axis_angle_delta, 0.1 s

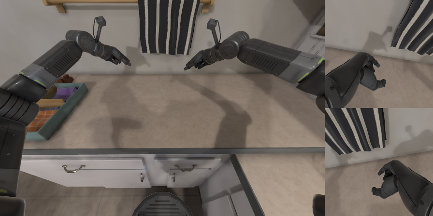R 649 -129 196, 17 71 -68, 95 -30 -7, 28, tips 15 17 124, 15 77 126, 6 44 75, -10 41 66, -22 39 59. L 694 188 200, 19 -71 -68, -94 -32 7, 28, tips 15 -17 124, 15 -77 125, 6 -43 74, -10 -40 66, -22 -40 59. Base. Head 0 42. Camera 94 0 430, 72 0 -70, 0 -100 0

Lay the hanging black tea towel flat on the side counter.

right position: 2.3 -1.8 0.3; rotation: 0.66 -0.21 -0.72 9.1; gripper: 2.8; thumb: 0.0 -0.1 0.0; index: 0.0 0.0 0.0; middle: 0.0 0.0 0.0; ring: 0.0 0.0 0.0; little: 0.1 0.0 -0.1
left position: 1.4 -0.5 0.4; rotation: -0.69 -0.22 0.69 8.7; gripper: 2.9; thumb: 0.0 0.0 0.0; index: 0.0 0.0 0.0; middle: 0.1 0.0 0.0; ring: 0.0 0.0 -0.1; little: 0.0 0.0 -0.1
base: 0.0 0.0 0.0
